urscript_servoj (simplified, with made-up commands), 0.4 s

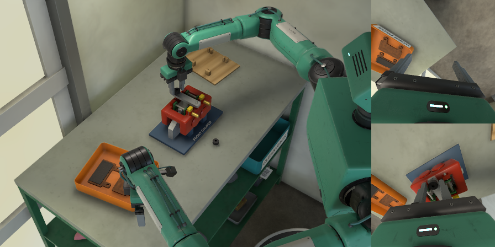R joints 63 72 -61 101 82 -94 -97, 544 -477 171, 0 0 -100, -83 -56 0, 33. L joints 82 18 -77 81 80 -98 61, 653 46 202, 0 0 -100, 0 100 0, 110. Torso joints 674. Base. Camera 545 810 1415, -2 -67 -74, -100 3 0
right: servoj([1.0988, 1.2525, -1.0726, 1.7644, 1.4330, -1.6404, -1.6948])
right: rq_move(178)
left: servoj([1.4240, 0.3201, -1.3515, 1.4086, 1.4017, -1.7161, 1.0617])
left: rq_move(0)
set_torso([0.674])
set_base([0.000, 0.000, 0.0000])

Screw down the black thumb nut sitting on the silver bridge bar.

right: servoj([1.1384, 1.2601, -1.1211, 1.7645, 1.4481, -1.6260, -2.5922])
left: servoj([1.4248, 0.3200, -1.3510, 1.4085, 1.4022, -1.7170, 1.0618])
set_base([0.000, 0.000, -0.0004])
